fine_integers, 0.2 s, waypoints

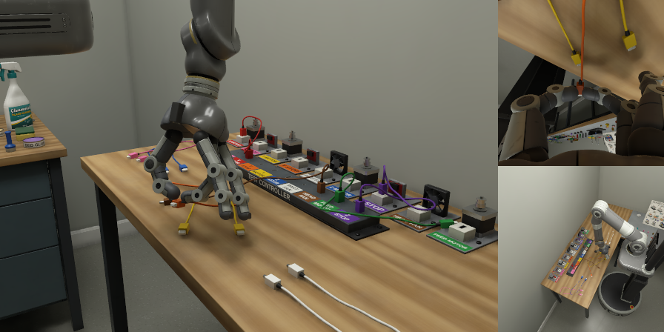R 274 -80 72, -36 -16 -92, 43 -90 -1, 5, tips 0 -17 158, 30 107 170, 0 12 161, -30 105 171. Base. Camera -84 -749 378, 57 76 -31, 80 -60 -1
27392,-8043,7167,29277,6716,-6096,519,0,-1665,15841,3034,10665,17029,0,1184,16057,-3034,10517,17065,0,0,0

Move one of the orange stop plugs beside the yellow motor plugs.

28578,-11448,4167,28422,10010,-4417,0,0,-614,15241,3034,10235,17217,0,-416,15106,-3034,10173,17262,38,-1,0
